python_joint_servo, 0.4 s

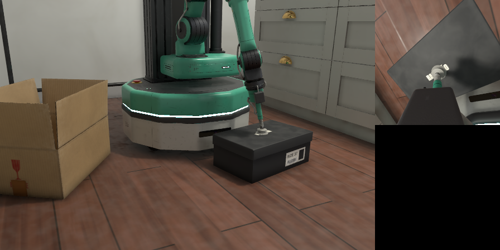R joints -14 10 54 97 40 14 -5, 403 126 113, 11 18 -98, -33 -92 -21, 0. Torso joints 29. Camera 1374 -610 508, -87 39 -29, 41 91 0
arm.servo_j([-0.237, 0.170, 0.939, 1.693, 0.692, 0.241, -0.082])
arm.gripper.move(0.000)
torso.move(0.029)

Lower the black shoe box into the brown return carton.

arm.servo_j([-0.231, 0.149, 1.025, 1.647, 0.800, 0.223, -0.198])
torso.move(0.056)
